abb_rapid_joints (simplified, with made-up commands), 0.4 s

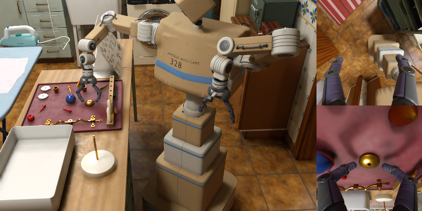R joints 100 107 -123 105 -49 4 -33, 250 -537 824, 32 20 -93, -50 87 1, 59, tips 0 -38 138, 0 38 138. L joints 139 36 -111 140 -66 30 -76, 261 227 1041, 0 0 -100, 0 -100 0, 126, tips 0 75 146, 0 -74 147. Torso joints 501. Base. Camera 1328 645 1894, -68 -45 -58, -55 84 -1
T_ROB_R: MoveAbsJ [100.3,106.5,-122.7,105.2,-49.1,3.7,-33.0], v10, fine, tool0;
T_ROB_R: g_MoveTo 59.5;
T_ROB_R: Set_thumb [0.0,-38.3,138.4];
T_ROB_R: Set_index [0.0,37.7,138.4];
T_ROB_L: MoveAbsJ [138.5,35.8,-110.7,139.9,-65.8,30.5,-76.2], v10, fine, tool0;
T_ROB_L: g_MoveTo 126.1;
T_ROB_L: Set_thumb [0.0,74.6,146.0];
T_ROB_L: Set_index [0.0,-74.1,146.5];
Set_torso [500.8];
Set_base [0.0,0.0,0.0];

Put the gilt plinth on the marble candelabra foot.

T_ROB_R: MoveAbsJ [100.2,106.1,-124.1,105.1,-47.1,3.2,-33.0], v20, fine, tool0;
T_ROB_R: g_MoveTo 59.8;
T_ROB_R: Set_thumb [0.0,-38.4,138.4];
T_ROB_R: Set_index [0.0,37.5,138.0];
Set_base [0.0,0.1,0.0];
